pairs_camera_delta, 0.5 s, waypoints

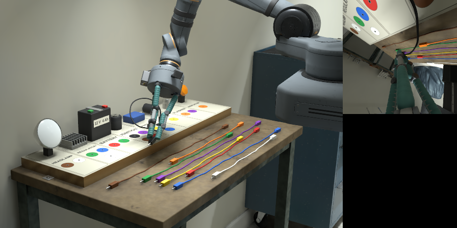R -51 56 1510, -20 89 -40, 37 45 82, 14. Base. Camera 585, 1 -96 -29

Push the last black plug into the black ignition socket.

position x=+18 y=-63 z=+34 rotation rx=+26.0 ry=-9.3 rz=-17.7 grip=-14 | base forward=+0 left=+0 turn_left=+0.0
